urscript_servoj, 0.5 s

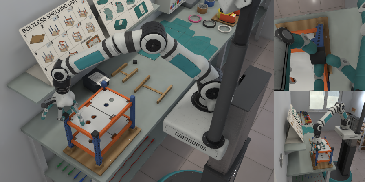R joints -36 41 78 8 57 94, 571 407 267, -1 13 -99, 47 -87 -13, 24, tips 0 -20 132, 90 -29 144, 12 15 132, -13 17 132, -90 -29 145. Torso joints 824. Base. Camera -273 1051 1417, 41 -59 -70, -82 -57 1
servoj([-0.6262, 0.7159, 1.3670, 0.1416, 0.9935, 1.6324])
rq_move(216)
set_thumb([0.000, -0.020, 0.132])
set_index([0.090, -0.029, 0.144])
set_middle([0.012, 0.015, 0.132])
set_ring([-0.013, 0.017, 0.132])
set_little([-0.090, -0.029, 0.145])
set_torso([0.824])
set_base([0.000, 0.000, 0.0000])

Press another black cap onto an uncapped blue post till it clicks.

servoj([-0.6256, 0.7267, 1.3634, 0.1424, 0.9877, 1.6308])
rq_move(240)
set_thumb([0.000, -0.016, 0.130])
set_index([0.089, -0.029, 0.144])
set_middle([0.010, 0.014, 0.132])
set_ring([-0.010, 0.013, 0.129])
